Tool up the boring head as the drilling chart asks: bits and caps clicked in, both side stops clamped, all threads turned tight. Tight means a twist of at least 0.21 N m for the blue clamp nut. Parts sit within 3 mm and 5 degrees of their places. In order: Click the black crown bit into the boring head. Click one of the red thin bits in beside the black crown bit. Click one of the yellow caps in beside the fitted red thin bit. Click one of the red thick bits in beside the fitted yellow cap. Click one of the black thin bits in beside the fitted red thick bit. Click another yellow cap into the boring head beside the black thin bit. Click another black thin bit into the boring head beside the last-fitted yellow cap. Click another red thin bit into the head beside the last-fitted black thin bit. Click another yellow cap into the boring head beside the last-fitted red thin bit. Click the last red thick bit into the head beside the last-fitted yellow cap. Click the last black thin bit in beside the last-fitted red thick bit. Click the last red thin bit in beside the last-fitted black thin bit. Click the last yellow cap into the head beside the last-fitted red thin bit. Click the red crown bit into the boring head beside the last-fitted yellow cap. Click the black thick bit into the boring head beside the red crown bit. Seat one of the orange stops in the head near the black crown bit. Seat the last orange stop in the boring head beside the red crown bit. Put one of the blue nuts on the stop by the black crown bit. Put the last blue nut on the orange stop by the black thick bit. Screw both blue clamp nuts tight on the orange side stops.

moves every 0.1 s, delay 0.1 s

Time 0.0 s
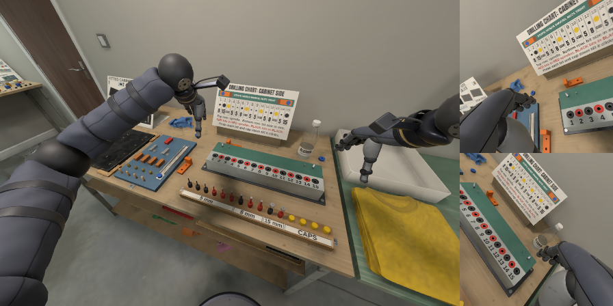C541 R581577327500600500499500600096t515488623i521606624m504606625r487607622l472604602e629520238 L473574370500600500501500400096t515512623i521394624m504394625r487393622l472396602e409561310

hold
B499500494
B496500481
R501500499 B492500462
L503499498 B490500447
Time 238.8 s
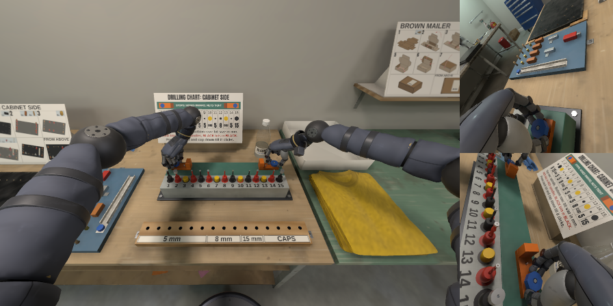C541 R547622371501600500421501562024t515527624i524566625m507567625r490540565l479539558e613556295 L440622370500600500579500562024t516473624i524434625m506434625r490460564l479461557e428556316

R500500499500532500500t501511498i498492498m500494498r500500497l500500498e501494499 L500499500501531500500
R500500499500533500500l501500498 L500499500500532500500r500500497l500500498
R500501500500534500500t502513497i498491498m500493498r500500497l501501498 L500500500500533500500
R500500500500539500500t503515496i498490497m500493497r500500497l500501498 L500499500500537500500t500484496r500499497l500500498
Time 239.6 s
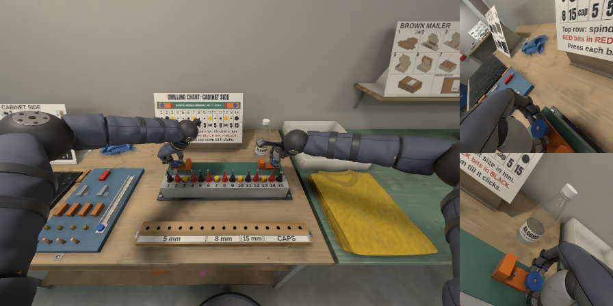C541 R547622371500600500518500598023t515527624i524566625m507566625r490540558l479540553e607552300 L440622370500600500592500461023t516473624i523434625m506434625r490459558l479460553e409544309

R500500500500553499500 L500500500500550500500
R500500500500553499500t502516495r499501499l500501499e458507523 L500500500500550500500t499484495i499508498r499499499l500499499e465497475
R500500500500552500500 L501500499500550500500
R500499500500549500500 L501500499500547499500e468512475
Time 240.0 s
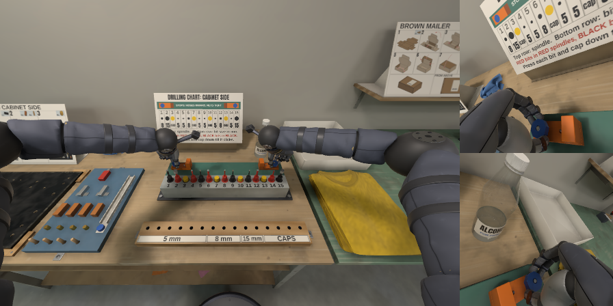C541 R547622371500600500582500558023t515527624i524565625m507565625r490541556l478541551e591555311 L440622370500600500542500409023t516473624i523434625m506434625r490458556l478459551e393541299

R500500500499545500500e464504513 L500499500500543499500
R500500499499541500500e465492510 L500500499500539499500e489504490
R500500499500536500500e468488508 L500500499500535500500e495498494
R500499500500532500500e472492506 L500499500500531499500e498498497
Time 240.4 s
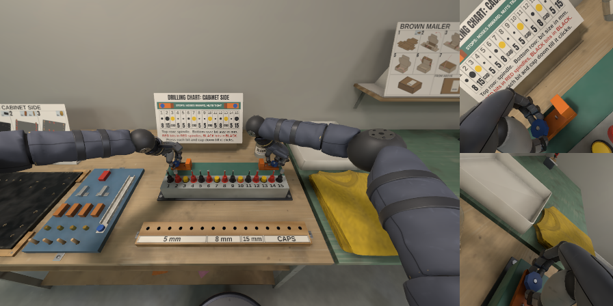C541 R547622371500600500600500494023t514527624i524565625m507565625r490542556l478542551e576556316 L440622370500600500478500402023t515473624i524434626m506434625r490458556l478458551e384544291

R500499500500530500500t503511498i499493499m499496499r500501500 L500499500500530499500e492518495
R500499500500531500500t504511498 L500499500500530500500e491537497
R500499500500532500500i499493498 L500499500500531500500
R501500500500525500500 L500499500501525500500
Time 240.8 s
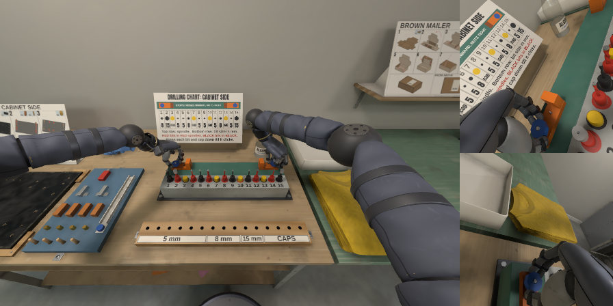C541 R547622371500600500586500449024t514527624i524566626m506566625r490542556l478542551e565556318 L440622370500600500438500422023t515473624i524435626m506434625r490458556l478458551e381550289

R501500500500512500500 L500499500501513500500
Rt503512497i498492498
Rt504514497i498491498m500494498
Rt503511497i498492498m500496498 L500499500500500500500
